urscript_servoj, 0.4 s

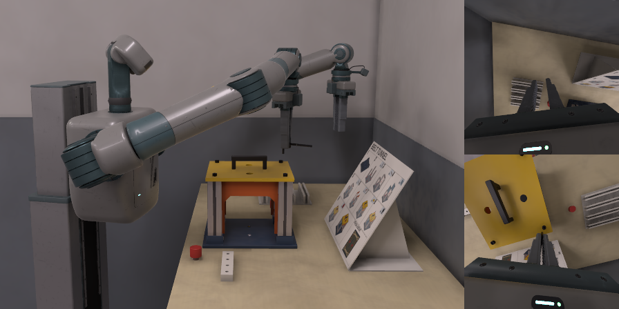R joints 114 -16 -82 67 -69 99 -81, 496 238 265, 0 0 -100, 23 97 0, 5. L joints 119 52 -100 62 99 -109 39, 645 542 277, 0 0 -100, 50 -87 0, 24. Torso joints 553. Base. Camera 720 -1487 580, -22 96 -20, 97 22 0
servoj([1.9968, -0.2742, -1.4377, 1.1626, -1.1979, 1.7359, -1.4127]) # right
rq_move(244) # right
servoj([2.0786, 0.9157, -1.7503, 1.0839, 1.7361, -1.9107, 0.6881]) # left
rq_move(208) # left
set_torso([0.553])
set_base([0.000, 0.000, 0.0000])

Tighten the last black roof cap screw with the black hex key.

servoj([1.9894, -0.2958, -1.4259, 1.1346, -1.2142, 1.7468, -1.5526]) # right
rq_move(255) # right
set_base([0.000, 0.000, 0.0001])
